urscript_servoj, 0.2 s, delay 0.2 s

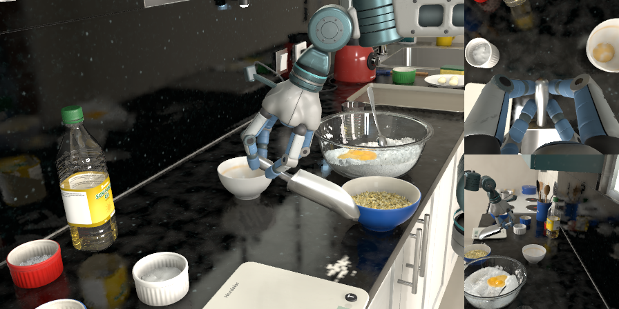R joints 94 -12 -13 114 -11 54 146, 146 -525 157, 17 -39 -90, -76 53 -37, 27, tips 0 -24 157, 25 0 157, 0 22 157, -22 0 157. Torso joints 547. Camera 874 -111 509, -77 -52 -37, -54 84 -7
servoj([1.6385, -0.2151, -0.2254, 1.9858, -0.1925, 0.9460, 2.5467])
rq_move(212)
set_thumb([0.000, -0.024, 0.157])
set_index([0.025, 0.000, 0.157])
set_middle([0.000, 0.022, 0.157])
set_ring([-0.022, 0.000, 0.157])
set_torso([0.547])

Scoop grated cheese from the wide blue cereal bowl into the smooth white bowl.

servoj([1.8825, -0.3053, -0.4893, 2.1264, -0.4104, 0.8025, 2.3507])
rq_move(236)
set_thumb([0.000, -0.003, 0.146])
set_index([-0.005, -0.001, 0.141])
set_middle([0.001, -0.007, 0.139])
set_ring([0.006, -0.001, 0.140])
